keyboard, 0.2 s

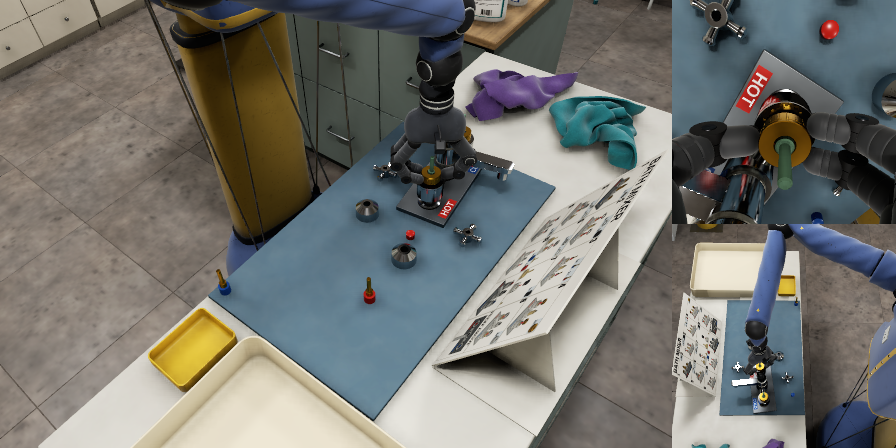R 136 793 829, 0 100 0, -100 0 7, 33, tips 0 -29 159, 15 26 159, -15 26 160. Camera 885, -5 74 67, 100 7 0

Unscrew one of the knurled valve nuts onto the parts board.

> a1 e21 z2 index 0 -1 0
